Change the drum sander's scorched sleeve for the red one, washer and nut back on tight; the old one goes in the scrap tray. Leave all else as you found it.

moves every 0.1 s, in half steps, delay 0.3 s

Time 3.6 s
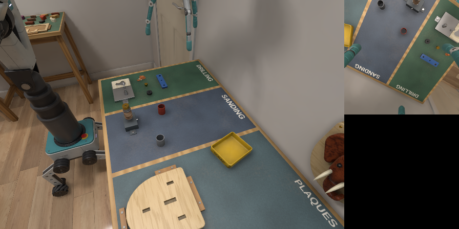C547 R502559394500600500467500594175t500404700i583548700m417548700e413479418

R411534454498594499500t500511500i491494500m509494500e469502547
R407536451498606499500t500511500i491495500m509495500e475508546
R407536451497614500500t500511500i491495500m510495500e474502533
R411536452499616502500t500511500i490495500m510495500e478496518
R416540455499616502500t500511500i490495500m510494500e481490505
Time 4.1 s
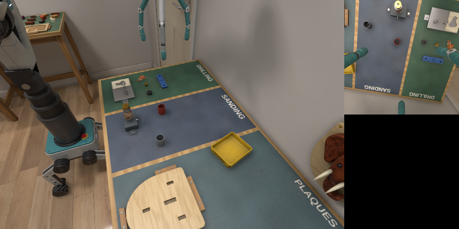C547 R490564387500600500508500600148t500420700i570540700m430540700e406478425

R417546456500616500500t500511500i490494500m509494500e486490499
R421556459500616500500t500511500i490494500m510494500e493498502
R425566460500616500500t500511500i490494500m510494500e501498496
R431576465499608502500t500511500i490494500m510494500e514506495
R440580469499596502500t500512500i490494500m510494500e519500482
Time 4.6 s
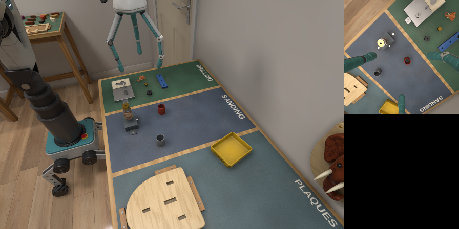C547 R471574376500600500583500555112t500439700i554532700m446531700e399476430

R454570477499570502500t500512500i490494500m510494500e521502483
R470552487500548500500t500512500i490494500m511494500e521506486
R482528494500524500500t500505499i494496499m506497499e516508495
Rt500522495i473485493m527485493e511506499
Rt500502500i497498500m503498500
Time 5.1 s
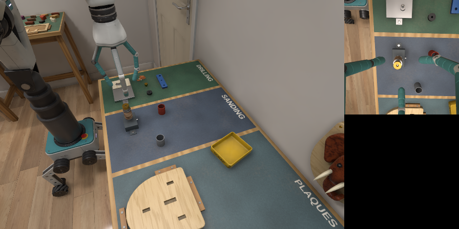C547 R457591368500600500598500479074t500458700i538522700m462522700e400476428

R499496502498500499500t500513498i484491497m516491497
Rt500491502i511506503m489506503
hold
Rt500491502
hold
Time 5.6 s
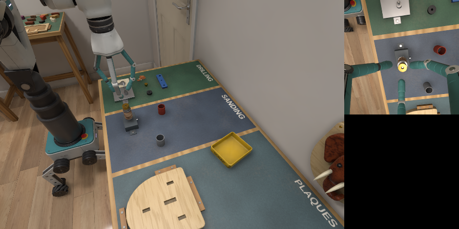C547 R455595367500600500595500469039t500472698i522513698m479512698e402477428

R498504499500506500500t500505500i496498500m504498500
R499514494500518500500t500510500i491495500m507496500
R499524492500530500500t500503500i496498500m504498500
R500528490500538500500t500510498i487493497m513493497e532522497
R500528490500542500500t500503500i498499500m502499500e532522497
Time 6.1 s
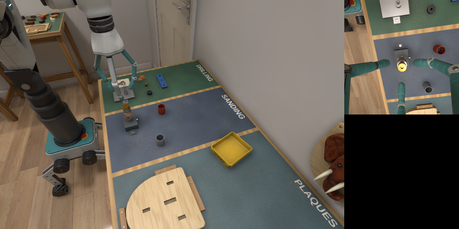C547 R455595367500600500595500468052t500467700i528516699m472516699e402477429

R500526490500544500500t500507498i493496498m507496498e532524497
R499526492500544500500t500498501i504502502m497502502e530524500
R499526494500542500500
R498528496498540499500t500501502i499499502m501500502
R496528499498536499500t500504500m504498500
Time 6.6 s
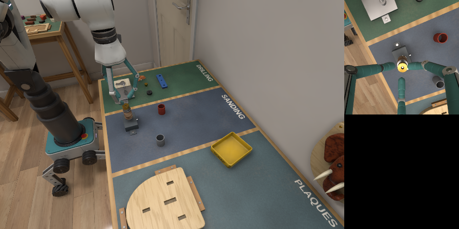C547 R455601364499600500582501443029t500478699i517510698m482511698e408481429

R497522500500528500500t500505500i495497500m504497500
R498512503t500505500i495497500m504497500
Rt500505500i499500500m504497500
Rt500505500m504497500
R497498500t500504498i492496497m506497497
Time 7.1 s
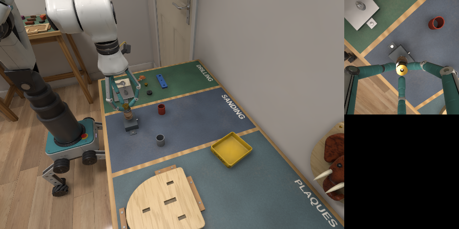C547 R456608363499600500561500421024t500481699i516509700m484509699e412487430

Rt500512495i480488492m517490493
Rt500517493i474485489m522487490
Ri476487490m522489491
R496494502
hold
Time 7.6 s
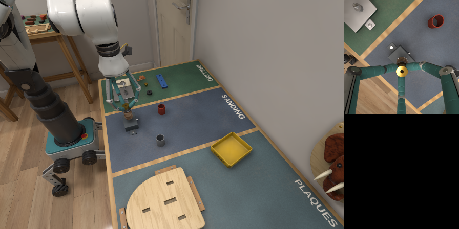C547 R456609364499600500560501420018t500485699i514507699m487507699e413487430

Rt500515495
Rt500518494i473486488m525487489
Rt500520492i470484486m528486487
Rt500522491i467482484m531484485
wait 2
R497494500498496499500
R497494500498494499500
R497494500500490500500
R497494500500484500500
R497494500500476500500e501488483
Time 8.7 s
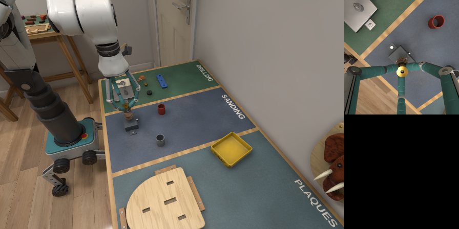C547 R455608364499600500561500420017t500486698i514508699m487507699e413487431

R497494500500462500500i467483484m532486485
R497494500500446500500
R497494500500422500500e496474466
R497494500500398500500
R496494502500382500500e488456443
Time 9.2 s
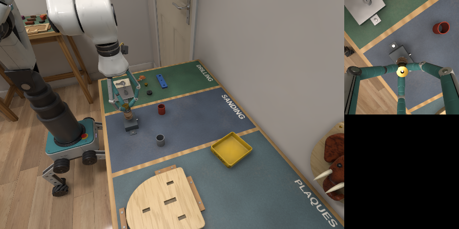C547 R455608364499600500575500433017t500486698i514508699m487507699e412485429

R497494500500376500500
R498494503500376500500
R498494503500376500500e487458425
R498494503500376500500t500520493i467481484m533486485
R498494503502376501500e488468427
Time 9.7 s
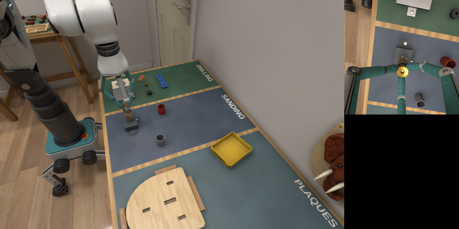C547 R455608363500600499599500510017t500487698i514509699m487507699e409477419

R498494503502376501500e496486456
R496494505500376500500e501496483
R495494504500376500500e505502496
R495494504500376500500i468482484m534487484e507504501
R495494504500374500500e506500489
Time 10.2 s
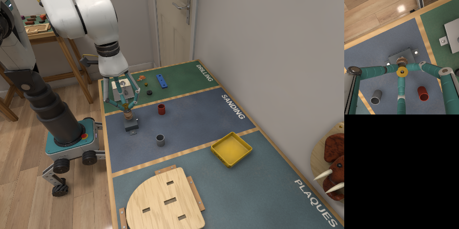C547 R456608363500600500548500588017t500486698i514508699m487507699e405469405

R495494504500374500500e504498488
R493494502500376500500e504500488
R493494502500376500500e505502494
R493494502500376500500e505504496
R493494502500376500500e507504498
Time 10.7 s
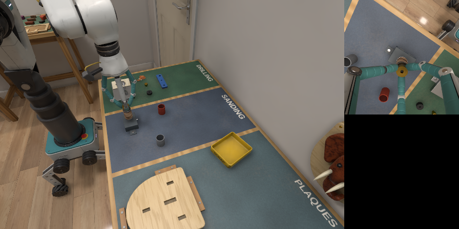C547 R456608363500600500454500589017t500486698i514508699m487507699e405468403

R493494502500376500500e507504498
R493494502500376500500e508504496
R494494501500376500500e508504496
R494494501500376500500i467484484m534488484e508504496
R494494501500374500500e508502493
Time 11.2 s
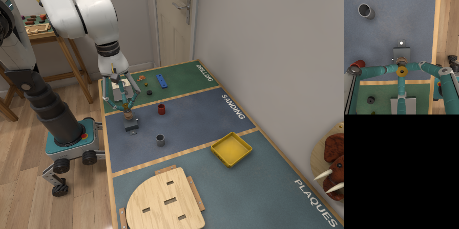C547 R456608364500600500401500512017t500486698i514507699m487507699e405468403

R494494501500374500500e506500489
R494494501500376500500e506500489
R494494501500376500500e502494471
R496494499500376500500
R496494499501382498500t500517494i473487488m527489488e492484428
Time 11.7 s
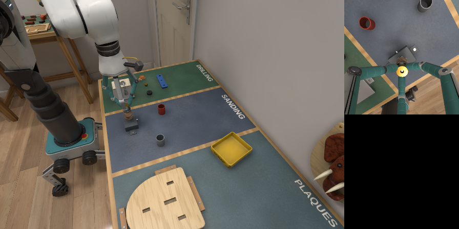C547 R456608364500600500435500424017t500486698i514507699m488507699e405468402

R496494499501424498500t500506498i489495496m511496496
R496494499500476500500t500499500i501500500m499500500
R497494500500542500500t500499500i501500500
R497496500500590500500t500499500i501501500m498501500
R496496502500620500500t500499500i501501500m498501500
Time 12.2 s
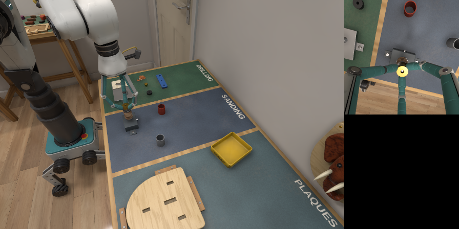C547 R455608364500600501510501400018t500485699i515508700m488508699e403465392

R497498500500628500500t500497500i502502500m497502500
R499498502500630500500
R499498502500630500500e530550586
R496498502500630500500t500499500m498501500
R497498500497630500500t500499500i500501500
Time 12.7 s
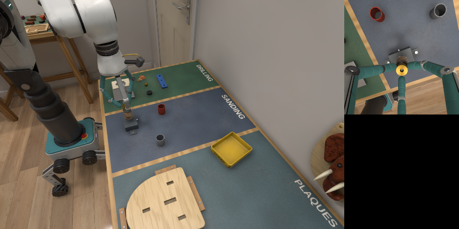C547 R455608364500600501439501420026t500481699i518509700m484510699e405468404

R497496500499630502500t500498500
R499496502500630500500m499500500e521548551
R499498502500630500500e513526525
R497498500498630499500e506506502
R497498500500630500500e506504499
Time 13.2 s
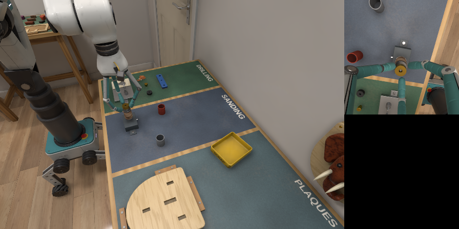C547 R455608364500600500401500510030t500479699i519511700m482511699e410479423

R497498500500630500500e507504498
R497498500500630500500e505500494
R499496502500630500500e506504499
R496496502500630500500e506504499
R496496502500630500500e507508501
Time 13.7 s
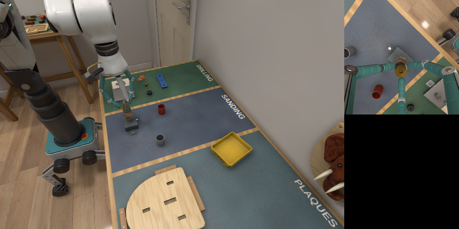C547 R455608364500600500457500590031t500478699i519511700m481511699e411483426

R499498502500630500500e507504498
R497498500500632500500e506502495
R499498502500632500500e506502495
R499498502500626500500e507504498
R497496500500590500500
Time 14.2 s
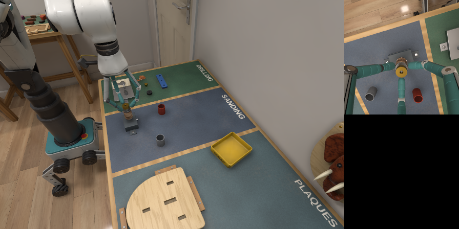C547 R455608364500600500554500584031t500478699i519511700m481511699e411483427

R497496500
R496498502500514500500
hold
hold
hold
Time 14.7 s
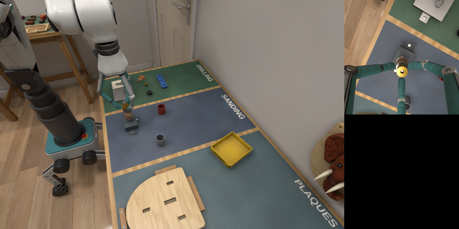C547 R455608364500600500596500529031t500478699i519511700m481511699e411483427

hold
R499496502500546500500e504494488
R499496502500590500500e504494485
R497496500500622500500e506502495
R497498500500628500500t500501500i497498499m502499500e507504498
R499498502498630499500t500504500i495497499m504498500e509514507
R497498500498622499500i495497500
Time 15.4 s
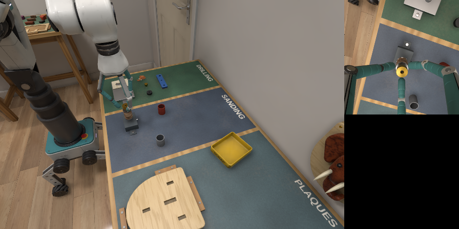C547 R455608364499600500600501505031t500478699i519511700m481511699e411483427

R497498500500586500500t500503500i496498500m504498500
Rt500503501i500501500m504498500
Rt500503500m504497500
Rt500504501m499500500
R496496502t500501499i497499499m502499499
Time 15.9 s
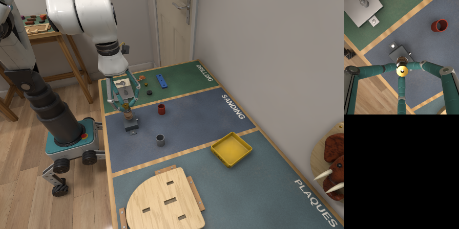C547 R455608364499600500564500423023t500482699i516508700m485509699e412486430

R498496503498492499500t500510497i485491495m513492495
R497496500498454499500t500517493i477486490m523487490e499484479
R497496500501412498500i477486491
R497496500501382498500e492456445
R497496500500370500500m523489491e488454440
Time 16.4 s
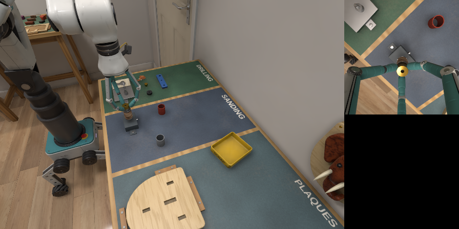C547 R455608364499600500561501421020t500485699i516509699m487508699e412487430

R499496502500368500500
R498496503500368500500e487454429
R498496503500368500500
R498496503500366500500t500516494i478485490m526489489e485456415
R498496503500366500500e488468427
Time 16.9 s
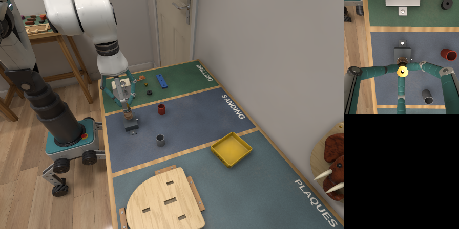C547 R455608363500600500600500492017t500487698i514508699m487507699e409477420

R498496503500368500500t500518493i476483488m529488487e494482452
R496496505500368500500t500521492i472482487m532486486e502496478
R496496505500368500500t500522491i471481485m533486484e505500491
R495496504500368500500e506502492
R495496504500368500500i471482486e506502492
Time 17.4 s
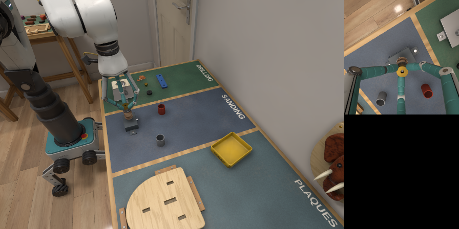C547 R456608363500600500557500582017t500487698i514508699m487507699e405469405

R494496505500368500500e507504501
R492496504500368500500e509506502
R493496502499368502500e508506499
R493496502499368502500e508504493
R493496502500368500500e506502492
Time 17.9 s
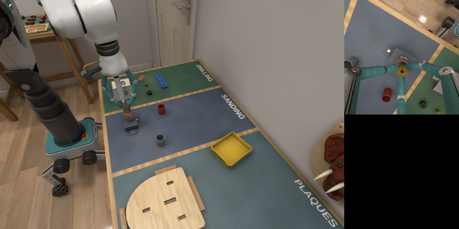C547 R456608363501600500449500586017t500486698i514507699m487506699e405468404

R492496501500368500500i470483486m533487485e506502492
R492496501500368500500e508502493
R493496499500368500500e508502493
R493496499500368500500e510506497
R493496499500368500500e509506502
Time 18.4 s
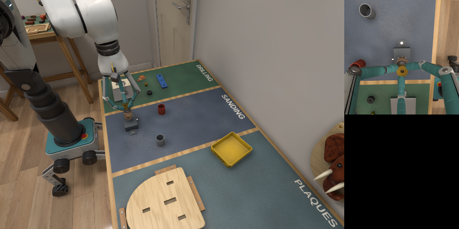C547 R456608364500600500401500511017t500486698i515507699m487507699e404468403

R496496499500368500500e509506502
R496496499500368500500e507502491
R496496499500368500500i468485485m531486485
R496496499500378500500t500517494i475488490m524489490
R497496498500422500500t500505498i491496497m508496497
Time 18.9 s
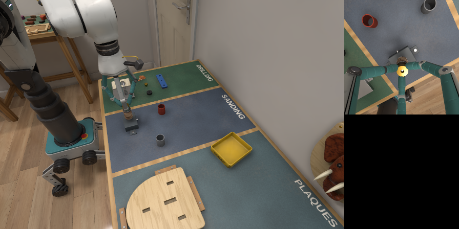C547 R456608364500600500440500420017t500486698i515506699m488507699e405468403

R497496498500480500500t500499500i501500500m499500500e505502491
R497496500500548500500t500499500i501500500m499501500
R497496500500596500500t500499500i501501500m499502500
R497496500500622500500t500499500i501501500m499502500
R499498502500628500500t500498500i502502500m497502500
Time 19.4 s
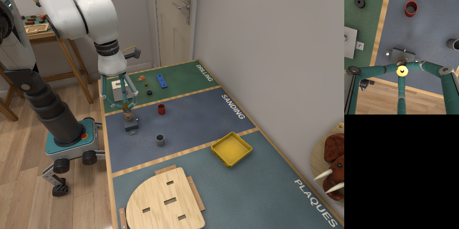C547 R455608364500600501509501400019t500484698i516507699m487507699e403465395

R499498502498630499500
R498498503498630499500t500499499i501501500
R496498502500630500500
R497496500500630500500m499500500
R498498499500630500500t500500501
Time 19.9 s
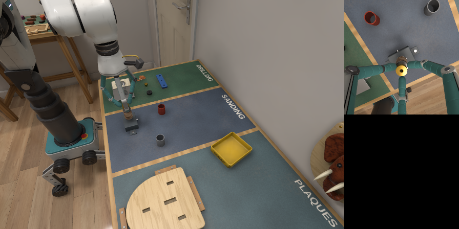C547 R455608364500600501430500429027t500481699i520509700m484510699e407472412

R499498502500630500500m499500500e517534533
R498498503500630500500t500499501i500501500m499500500e510514510
R496496502500630500500m499500500e505502496
R496498499500630500500t500498500i499501500m499500500e505502496
R497498500500630500500i499501500m499500500e507504498
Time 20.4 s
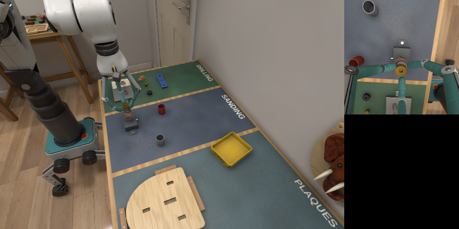C547 R456608364500600500405500532028t500481699i520509700m483511699e411482426

R499498502500630500500e507504498
R499496502500630500500e505502496
R496496502500630500500e506502495
R497498500500630500500e507504498
R497498500500630500500e508504496
